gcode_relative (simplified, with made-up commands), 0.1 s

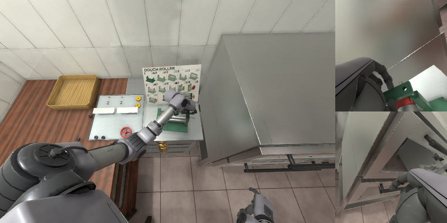R 391 -290 218, 0 0 -100, 100 0 0, 62, tips 15 -6 124, 25 99 125, 5 44 74, -11 40 66, -27 37 59. L 582 207 155, 3 -2 -100, -75 66 -3, 8, tips 15 -29 108, 22 -60 110, 5 -45 63, -12 -42 56, -28 -40 52. Base. Head 43 63. Camera 206 43 939, 33 31 -89, 68 -73 0

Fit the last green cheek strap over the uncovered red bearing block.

T1 G91 G1 X0.0 Y0.0 Z0.0 A0.0 B0.0 C0.0 S62.5
T2 G91 G1 X0.9 Y-0.7 Z0.1 A0.0 B0.0 C0.0 S0.0
